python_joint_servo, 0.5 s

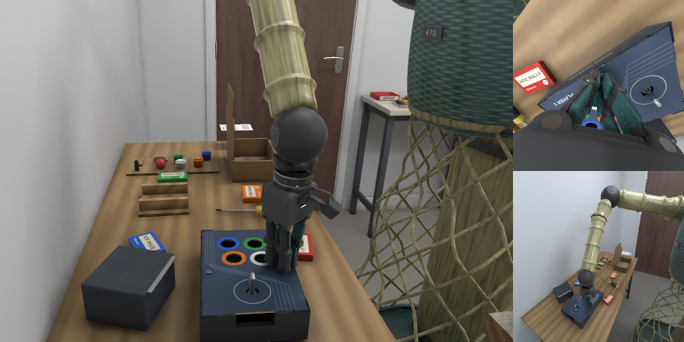R joints 106 -11 41 93 -73 -43 152, 627 196 80, 4 -7 -100, 89 46 0, 8. Torso joints 816. Base. Camera 894 747 495, -33 -86 -38, -94 35 3
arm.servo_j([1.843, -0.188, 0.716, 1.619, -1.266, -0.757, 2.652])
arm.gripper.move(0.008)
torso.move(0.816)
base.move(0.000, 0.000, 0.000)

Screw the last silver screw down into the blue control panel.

arm.servo_j([1.849, -0.197, 0.707, 1.620, -1.254, -0.751, 2.746])
arm.gripper.move(0.020)
